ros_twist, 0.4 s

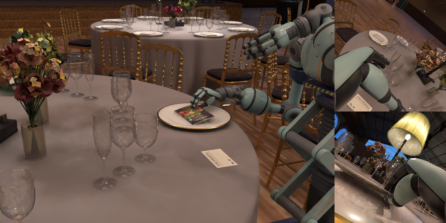R 500 -347 791, 79 11 -60, 60 8 80, 3, tips 15 37 124, 23 55 124, 7 56 124, -10 43 56. L 521 89 1149, 57 -70 -43, -73 -68 13, 96, tips 15 12 123, 21 -106 124, 4 -106 125, -13 -107 122. Camera 1178 1093 1344, -33 -88 -34, -94 35 2

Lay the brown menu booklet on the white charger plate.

right_twist: {linear: {x: -0.001, y: -0.001, z: 0.004}, angular: {x: 0.00, y: 0.00, z: 0.00}}
right_gripper: {position: 0.006}
right_thumb: {thumb_x: -0.001, thumb_y: -0.012, thumb_z: 0.003}
right_index: {index_x: 0.000, index_y: 0.007, index_z: 0.000}
right_middle: {middle_x: 0.000, middle_y: 0.006, middle_z: 0.001}
right_ring: {ring_x: 0.000, ring_y: 0.000, ring_z: 0.000}
left_twist: {linear: {x: 0.000, y: 0.000, z: 0.000}, angular: {x: 0.00, y: 0.00, z: 0.00}}
left_gripper: {position: 0.096}
left_thumb: {thumb_x: 0.000, thumb_y: 0.000, thumb_z: 0.000}
left_index: {index_x: 0.000, index_y: 0.000, index_z: 0.000}
left_middle: {middle_x: 0.000, middle_y: 0.000, middle_z: 0.000}
left_ring: {ring_x: 0.000, ring_y: 0.000, ring_z: 0.000}
